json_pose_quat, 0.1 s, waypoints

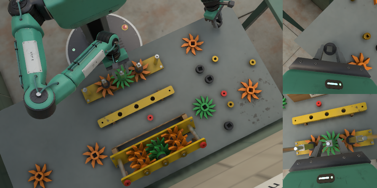R 400 1 118, 50 1 -86, 1 -100 0, 52. L 350 564 59, 42 28 -86, 55 -84 0, 40. Base. Camera 712 -59 1367, -14 8 -99, 43 90 1
{"right": {"position": [0.400, 0.001, 0.118], "rotation": [0.003, -0.965, -0.005, -0.261], "gripper": 0.052}, "left": {"position": [0.350, 0.564, 0.059], "rotation": [0.074, -0.925, -0.276, -0.250], "gripper": 0.040}, "base": [0.000, 0.000, 0.000]}

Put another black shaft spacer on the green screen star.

{"right": {"position": [0.400, 0.001, 0.150], "rotation": [0.002, -0.966, 0.000, -0.259]}, "left": {"position": [0.361, 0.544, 0.074], "rotation": [0.078, -0.923, -0.281, -0.250], "gripper": 0.031}}
